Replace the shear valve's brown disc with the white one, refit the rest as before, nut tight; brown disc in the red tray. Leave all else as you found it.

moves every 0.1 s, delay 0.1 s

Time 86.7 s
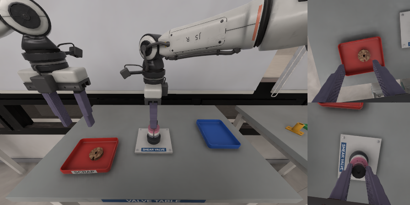C531 R500570328500600500514500599030e558492282 L440557313500600500600500499065e386501262

hold
R500501500500500500500
hold
R500501500500500500511
hold
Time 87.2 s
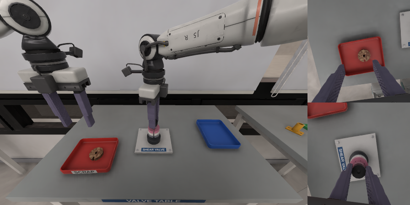C531 R500570328500600500531500595030e557491281 L440557313500600500600500499065e386501262

hold
hold
R500499500500487500500
R500499500500465500500
R500500501500451500500
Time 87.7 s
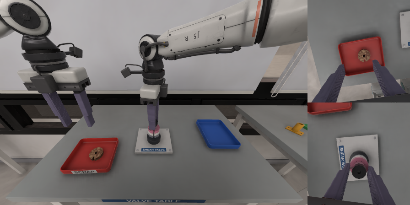C531 R500570328500600500516500599041e557491282 L440557313500600500600500499065e386501262

R500500500500447500500
R500500500500447500500
R500500500500447500500
R500500500500447500500
R500500500500447500500
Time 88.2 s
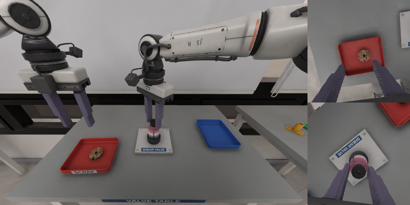C531 R500570328500600500425500566041e562497286 L440557313500600500600500499065e386501262

R500500500499447500500
R500500500499446500500e502509505
R500500500500446500500
R500500500500447500500
R500501500500447500500
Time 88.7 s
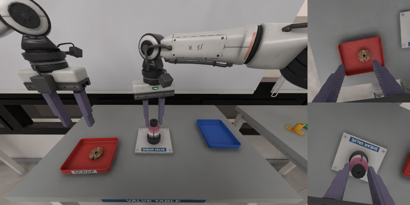C531 R500570328500600500405500469041e564503290 L440557313500600500600500499065e386501262

R500500501500447500500
R500500500500447500500
R500500500500447500500
R500500500500446500500e501506503
R500500500499446500500
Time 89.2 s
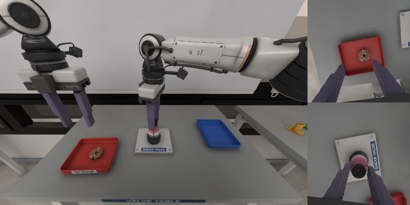C531 R500570328500600500477500403041e566509293 L440557313500600500600500499065e386501262

R500500500500447500500
R500501500500447500500
R500500500500447499500
R499500500500447500500
R500500500499447500500
